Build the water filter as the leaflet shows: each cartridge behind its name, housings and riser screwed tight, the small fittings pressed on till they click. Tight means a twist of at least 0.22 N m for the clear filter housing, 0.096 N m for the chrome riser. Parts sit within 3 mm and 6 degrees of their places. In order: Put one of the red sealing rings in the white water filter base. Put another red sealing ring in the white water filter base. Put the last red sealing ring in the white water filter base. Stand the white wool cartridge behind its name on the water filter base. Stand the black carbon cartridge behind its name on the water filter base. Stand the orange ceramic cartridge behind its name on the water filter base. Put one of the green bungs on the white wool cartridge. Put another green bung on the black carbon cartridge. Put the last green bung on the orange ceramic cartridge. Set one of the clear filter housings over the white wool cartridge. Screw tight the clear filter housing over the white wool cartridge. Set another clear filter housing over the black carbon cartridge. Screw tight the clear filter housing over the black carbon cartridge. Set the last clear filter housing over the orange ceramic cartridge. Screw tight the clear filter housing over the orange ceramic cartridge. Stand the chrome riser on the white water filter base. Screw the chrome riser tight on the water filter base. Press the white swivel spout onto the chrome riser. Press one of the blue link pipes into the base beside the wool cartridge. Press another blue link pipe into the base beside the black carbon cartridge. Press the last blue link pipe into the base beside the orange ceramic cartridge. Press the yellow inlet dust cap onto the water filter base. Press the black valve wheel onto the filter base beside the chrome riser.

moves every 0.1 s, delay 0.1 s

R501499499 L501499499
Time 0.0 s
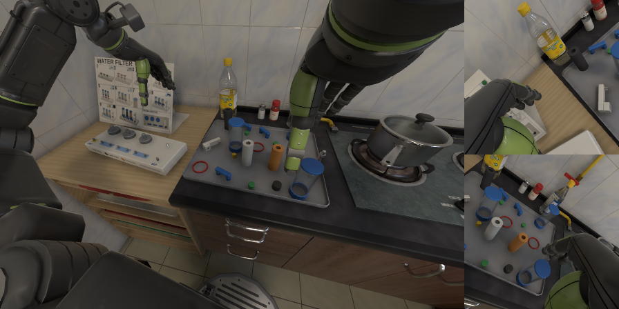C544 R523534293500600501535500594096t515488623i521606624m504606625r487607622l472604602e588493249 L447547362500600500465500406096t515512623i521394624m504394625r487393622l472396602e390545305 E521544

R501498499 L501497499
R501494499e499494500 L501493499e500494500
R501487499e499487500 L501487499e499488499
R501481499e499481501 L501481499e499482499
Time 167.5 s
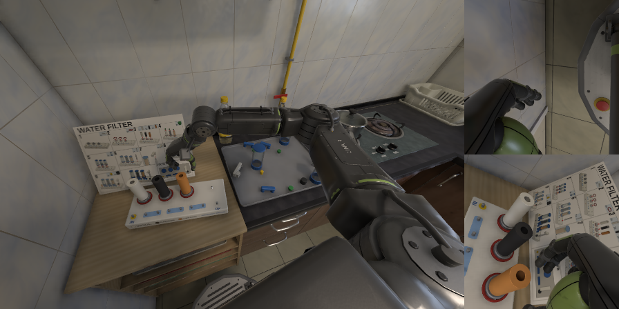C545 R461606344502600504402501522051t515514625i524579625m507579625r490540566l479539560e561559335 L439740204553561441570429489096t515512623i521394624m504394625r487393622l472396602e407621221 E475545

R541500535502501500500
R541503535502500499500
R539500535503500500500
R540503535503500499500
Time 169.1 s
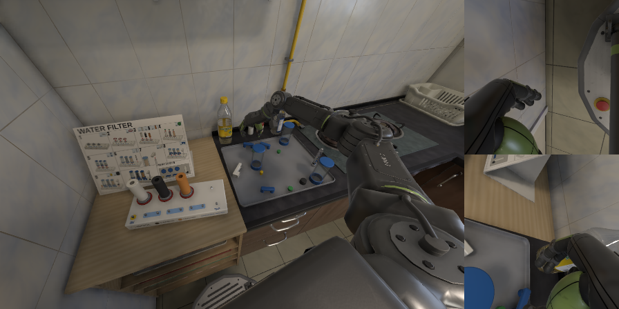C545 R526618402504598520402500522051t515514625i524579625m507579625r490540566l479539560e584566326 L438740204553561441570430489096t515512623i521394624m504394625r487393622l472396602e406622221 E475545

R514544510504500499500
R508542505
R503533502502501499500
R501522500
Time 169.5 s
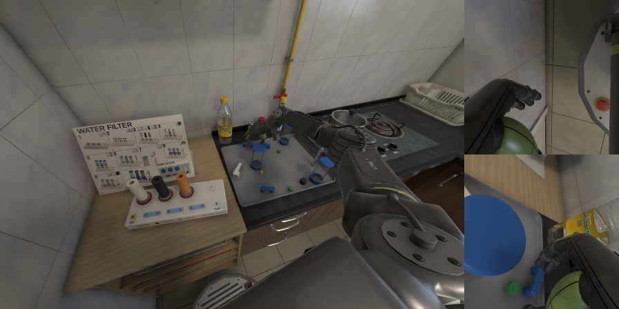C545 R533639408505597524403500522051t515514625i524579625m507579625r490540566l479539560e578575326 L438740204553561441570430489096t515512623i521394624m504394625r487393622l472396602e406622221 E475545

R500510499
hold
hold
hold
hold
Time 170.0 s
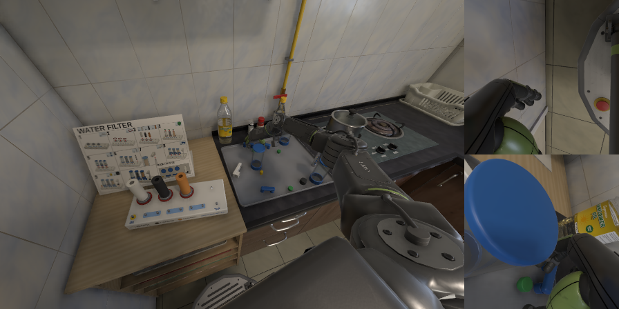C545 R533643408506597525403500523051t515514625i524579625m507579625r490540566l479539560e578577326 L438740204553561441570430489096t515512623i521394624m504394625r487393622l472396602e406622221 E475545

R499498498
R498498498
hold
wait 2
R499505499t500505500i500495500m499495500
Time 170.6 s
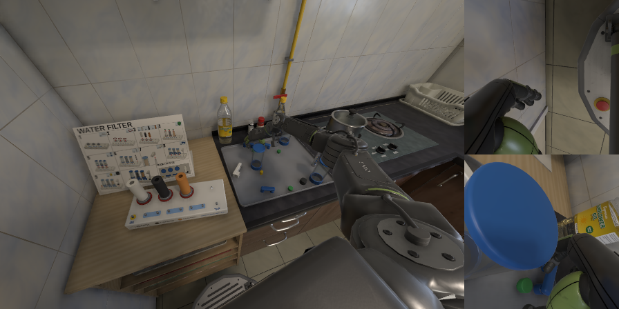C545 R532643408506597525403500523051t515514625i524579625m507579625r490540566l479539560e578577326 L438740204553561441570429489096t515512623i521394624m504394625r487393622l472396602e406622221 E475545

R498511499
R498514499t500502500i500499500m500499500
R499511499t500508499i499497500m500496499r500500499l500500499
R500506499t500504499i500498500m500497499r499500500
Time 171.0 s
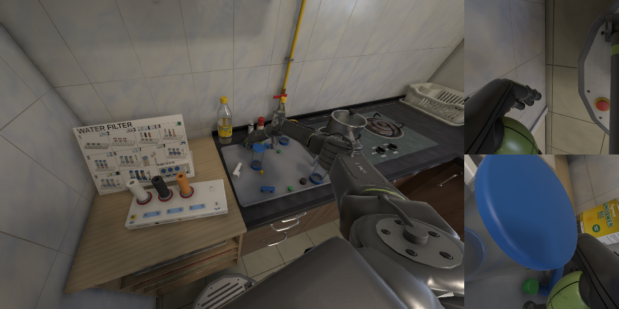C545 R532648408506597525403500523043t515518625i524576625m506576625r490540566l479539560e575580326 L438740204553561441570429489096t515512623i521394624m504394625r487393622l472396602e406622221 E475545

Rt500510498i500494499m500494498r500500498l500501498
Rt500497500i500501500m500501500r500500501l500500501
Rm500503501
Rt500501501i500497500m500498501
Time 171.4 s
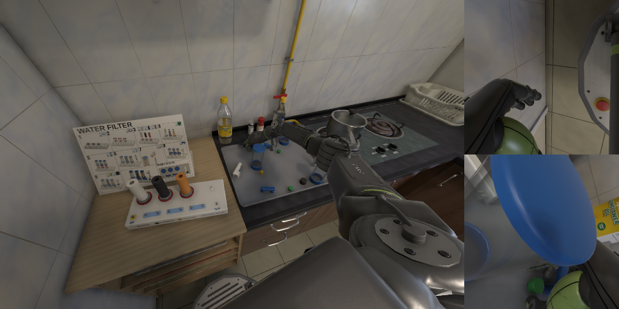C545 R532649409506597525403500523035t515523624i523573625m506572624r490540565l478539559e574580326 L438740204553561441570429489096t515512623i521394624m504394625r487393622l472396602e406622221 E475545

Rt500503501i500496501
Rt500504500i500496500m500496500
Rt500504500i500495500m500496500
Rt500504500i500494500m500496500
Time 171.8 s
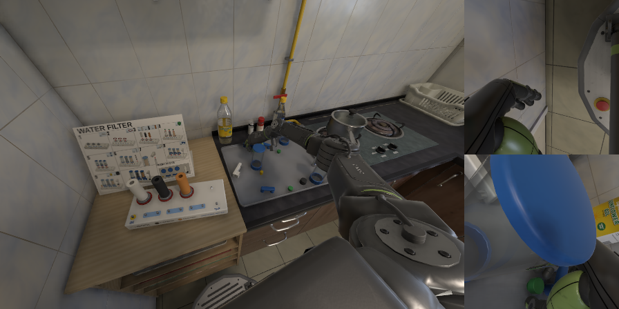C545 R532649409506597525403500523029t515525624i523569625m506569625r490540566l478539560e574580326 L438740204553561441570429489096t515512623i521394624m504394625r487393622l472396602e406622221 E475545

Rt500504500m500496500
Rt500504500i500495500m500496500
Rt500504500i500494500m500496500
Rt499504500i500494500m500496500
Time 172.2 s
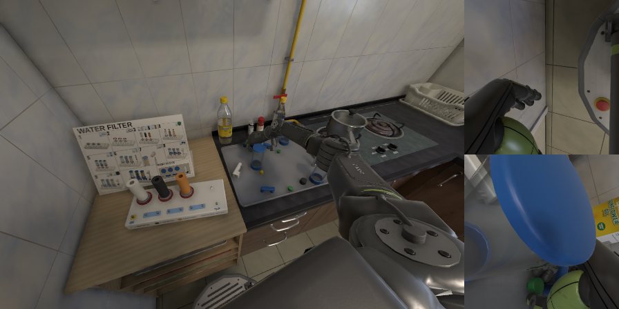C545 R532649409506597525403500523019t516530624i524563626m506564625r490540566l478539560e574580326 L438740204553561441570429489096t515512623i521394624m504394625r487393622l472396602e406622221 E475545

Rt500499500i500499500m500495500
Rt500505498i500497498m500499499l501500499
Rt501512497i499495498m500497498r500500497l501500497
R500497499t501512497
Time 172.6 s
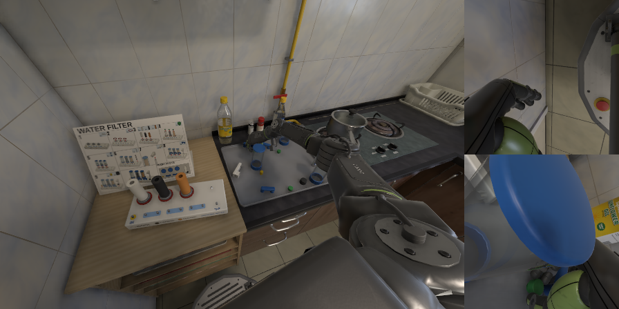C545 R532649409506597525403500523017t515529625i524560625m506561625r490540566l478539560e575580326 L438740204553561441570429489096t515512623i521394624m504394625r487393622l472396602e406622221 E475545

R499486499r500500497l501500497
R499472498500499500500m500495498r500500497l501501497
R498458497r500500497e514478501
R496449496500498500500i499494498r500500497l500500498e514474501
